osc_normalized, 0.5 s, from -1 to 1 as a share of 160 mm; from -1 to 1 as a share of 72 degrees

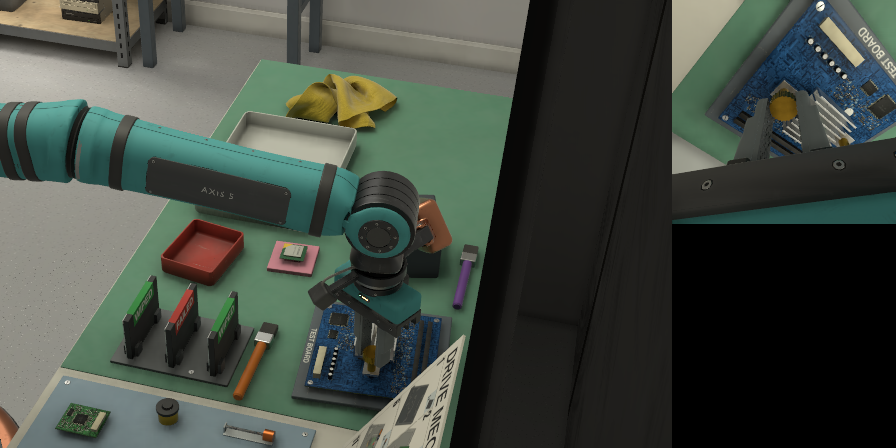R 854 123 62, 0 0 -100, -89 46 0, 23. Camera 1078 -896 1056, -21 77 -60, 96 29 3

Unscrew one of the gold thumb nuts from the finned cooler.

[0.000, -0.001, 0.000, 0.002, 0.000, 0.747, 1.00]
